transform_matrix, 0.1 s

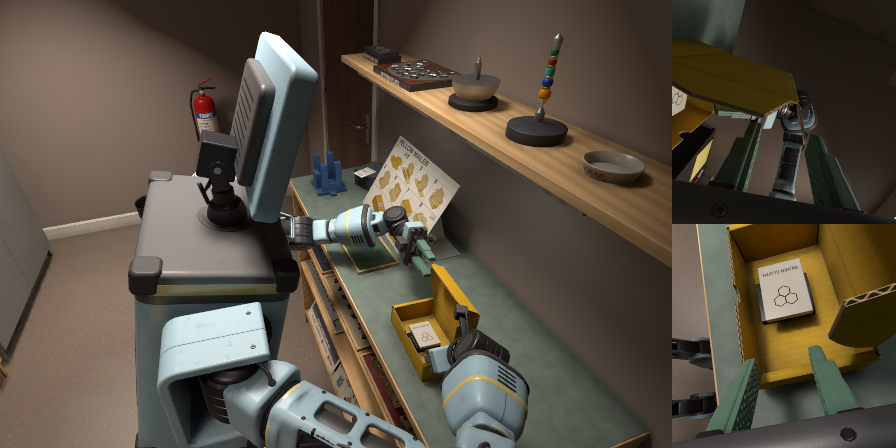R 448 -129 76, 2 63 -77, 100 -3 0, 44. L 506 68 174, -1 -100 -1, 14 -1 99, 40. Base. Camera 79 -664 848, 21 81 -55, 96 -27 -3
right matrix: 0.025 0.999 0.022 0.448 0.773 -0.033 0.634 -0.129 0.634 0.001 -0.773 0.076; gripper: 0.044
left matrix: 0.990 0.139 -0.009 0.506 -0.007 -0.010 -1.000 0.068 -0.139 0.990 -0.009 0.174; gripper: 0.040
base: 0.000 0.000 0.000

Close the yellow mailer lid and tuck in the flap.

right matrix: 0.033 0.999 0.013 0.447 0.785 -0.034 0.618 -0.130 0.618 -0.011 -0.786 0.061
left matrix: 0.970 0.242 -0.025 0.514 -0.011 -0.056 -0.998 0.099 -0.243 0.969 -0.052 0.178
